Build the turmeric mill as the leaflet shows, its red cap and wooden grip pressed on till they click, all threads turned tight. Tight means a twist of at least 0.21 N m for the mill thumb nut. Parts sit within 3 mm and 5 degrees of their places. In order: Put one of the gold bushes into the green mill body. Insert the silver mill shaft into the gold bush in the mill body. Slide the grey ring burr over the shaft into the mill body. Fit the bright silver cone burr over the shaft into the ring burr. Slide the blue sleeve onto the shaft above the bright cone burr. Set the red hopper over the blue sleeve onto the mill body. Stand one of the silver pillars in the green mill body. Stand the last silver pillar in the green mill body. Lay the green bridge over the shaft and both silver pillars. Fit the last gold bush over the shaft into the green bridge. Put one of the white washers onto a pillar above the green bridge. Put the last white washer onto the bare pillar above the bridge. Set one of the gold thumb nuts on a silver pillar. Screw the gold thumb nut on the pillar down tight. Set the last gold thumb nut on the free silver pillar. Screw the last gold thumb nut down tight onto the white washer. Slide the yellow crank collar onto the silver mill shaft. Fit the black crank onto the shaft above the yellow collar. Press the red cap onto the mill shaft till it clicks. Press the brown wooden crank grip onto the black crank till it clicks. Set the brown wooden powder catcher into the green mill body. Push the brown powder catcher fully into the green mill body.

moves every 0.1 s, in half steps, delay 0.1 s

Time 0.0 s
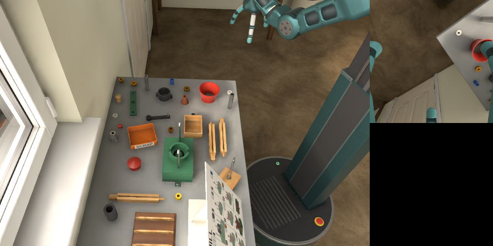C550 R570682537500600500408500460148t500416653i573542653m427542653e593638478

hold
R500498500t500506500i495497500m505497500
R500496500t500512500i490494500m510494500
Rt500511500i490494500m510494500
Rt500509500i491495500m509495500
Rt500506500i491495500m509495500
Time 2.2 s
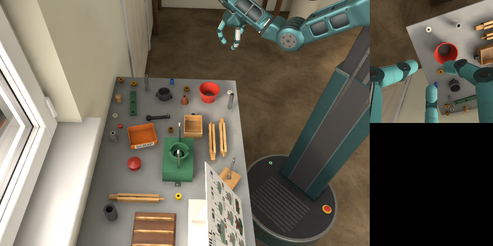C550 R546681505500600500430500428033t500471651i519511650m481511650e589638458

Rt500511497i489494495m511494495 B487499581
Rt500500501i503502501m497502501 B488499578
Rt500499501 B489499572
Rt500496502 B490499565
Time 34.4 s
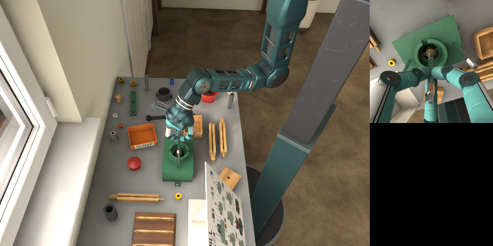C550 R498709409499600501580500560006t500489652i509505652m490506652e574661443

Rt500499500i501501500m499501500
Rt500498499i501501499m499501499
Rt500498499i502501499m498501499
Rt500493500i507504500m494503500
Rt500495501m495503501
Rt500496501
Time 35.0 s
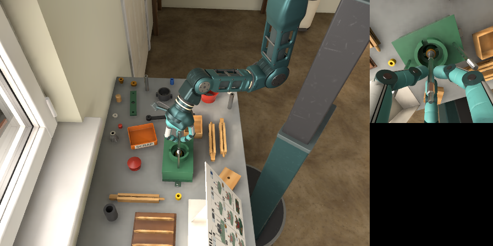C550 R498710409499600501580500560016t500483652i514508652m486508652e574661443

R500496500t500497501i503502501m497502501
R500476500t500492500i507504500m493504500
R499450502t500487500i511507500m489507500
R498426510t500484500i515508500m486508500
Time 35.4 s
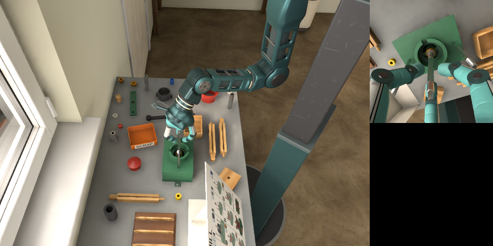C550 R498706409499600500580500560030t500476652i520512652m480512653e573661443

R495420524501498498500t500483500i516509500m484509500
R489454557501496498500t500485500i514508500m486508500
R481500588500494500500
R478530604500492500500t500496500
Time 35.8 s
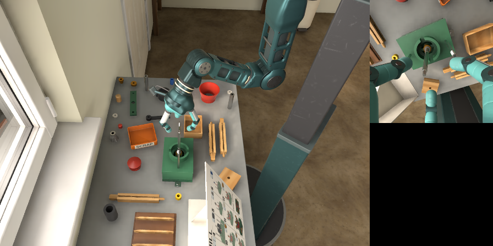C550 R496695417499600500579500561070t500456653i537522652m463522653e571661440

R479536607500492500500
R477536606500492500500
R477536606503492499500
R477536608503492499500
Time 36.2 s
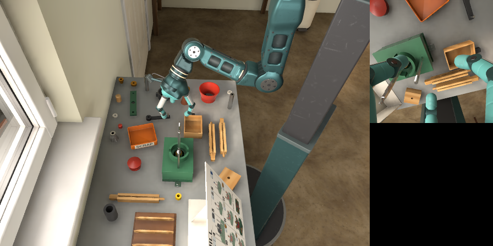C550 R492702439499600499575501566076t500454653i540523652m460523653e567661438

R477536606502492501500
R479536607502492501500
R479536607502492501500
R477536606500492500500
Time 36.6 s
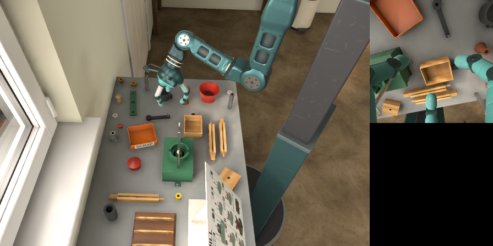C550 R487709461499600500571500570076t500454653i540523652m460523653e556661443

R477536606500492500500
R478536604503492499500
R478534604503492499500
R480532596502492501500
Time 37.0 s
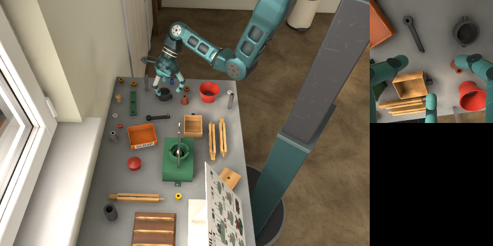C550 R483717483500600500567500574076t500454653i540523652m460523653e544658455

R483528585502494501500
R489522563500496500500
R491514542500496500500
R496506522
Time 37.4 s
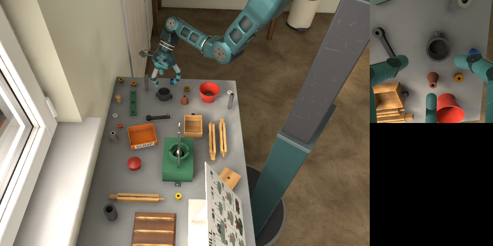C550 R480722498499600500564501576076t500454653i540523652m460523653e537653465

R498502510
hold
R500502500
hold
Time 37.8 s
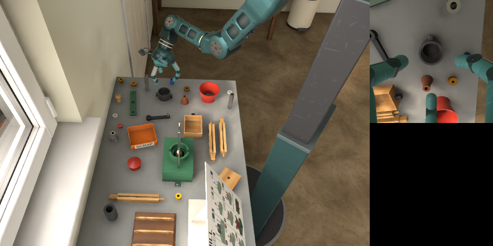C550 R479723501499600500563501577076t500454653i540523652m460523653e535652468

hold
hold
R501510498e501512498
R501526498e501528498
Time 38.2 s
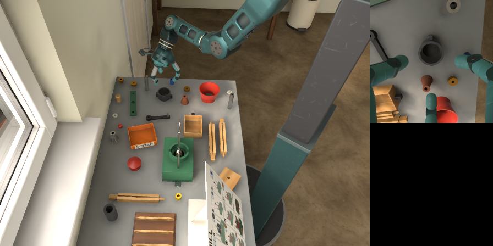C550 R479723501499600500564501577076t500454653i540523652m460523653e535652468

R501542498e500542500
R499548502e500544500
R499546502e500544500
R499534502e501540498
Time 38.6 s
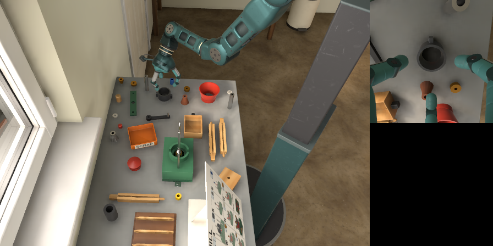C550 R479733501499600500563501577076t500454653i540523652m460523653e535661468

hold
hold
hold
R501502498
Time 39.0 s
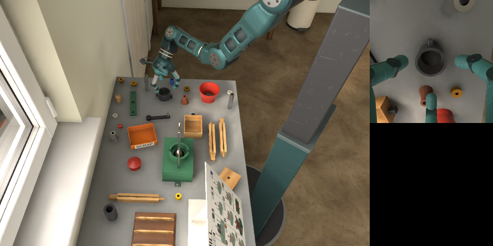C550 R479735501499600500564501577076t500454653i540523652m460523653e535664468

hold
R500504500
R498516499501498498500
R497530501
R496536500
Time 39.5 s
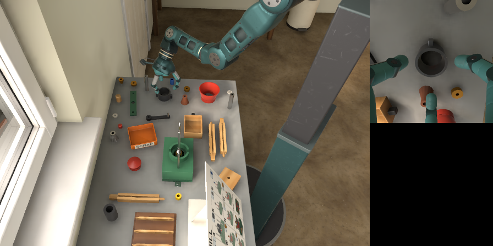C550 R479737501500600500563500578076t500454653i540523652m460523653e534663469

R497534501500498500500
R500530500
R500522500
R500512500
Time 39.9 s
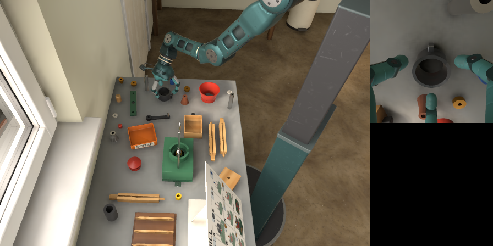C550 R479744501500600500562500578076t500454653i540523652m460523653e532661471

hold
hold
hold
Rt500505500i496498500m504497500
hold
